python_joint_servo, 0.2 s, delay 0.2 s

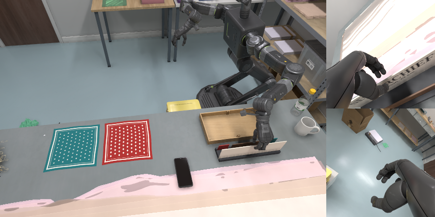R joints 104 26 -79 114 62 -98 83, 487 -36 198, 0 0 -100, 100 0 0, 40, tips 15 19 124, 24 74 125, 6 75 125, -10 40 66, -21 39 59. L joints 75 102 -71 74 61 -68 67, 296 815 122, 0 3 -100, -7 -100 -3, 20, tips 15 -29 125, 24 -64 125, 7 -64 125, -10 -40 66, -21 -39 60. Torso joints 184. Base. Camera 895 1246 1081, -14 -62 -77, -98 21 1
right.servo_j([1.817, 0.454, -1.371, 1.984, 1.088, -1.709, 1.447])
right.gripper.move(0.040)
right.move_thumb(0.015, 0.019, 0.124)
right.move_index(0.024, 0.074, 0.125)
right.move_middle(0.006, 0.075, 0.125)
right.move_ring(-0.010, 0.040, 0.066)
right.move_little(-0.021, 0.039, 0.059)
left.servo_j([1.304, 1.780, -1.237, 1.293, 1.062, -1.190, 1.163])
left.gripper.move(0.020)
left.move_thumb(0.015, -0.029, 0.125)
left.move_index(0.024, -0.064, 0.125)
left.move_middle(0.007, -0.064, 0.125)
left.move_ring(-0.010, -0.040, 0.066)
left.move_little(-0.021, -0.039, 0.060)
torso.move(0.184)
base.move(0.000, 0.000, 0.000)

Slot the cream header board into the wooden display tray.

right.gripper.move(0.041)
right.move_ring(-0.010, 0.041, 0.066)
left.servo_j([1.278, 1.779, -1.291, 1.304, 1.056, -1.127, 1.221])
left.gripper.move(0.005)
left.move_thumb(0.015, -0.038, 0.125)
left.move_index(0.024, -0.058, 0.125)
left.move_middle(0.007, -0.056, 0.125)
left.move_ring(-0.010, -0.041, 0.066)
left.move_little(-0.021, -0.038, 0.060)
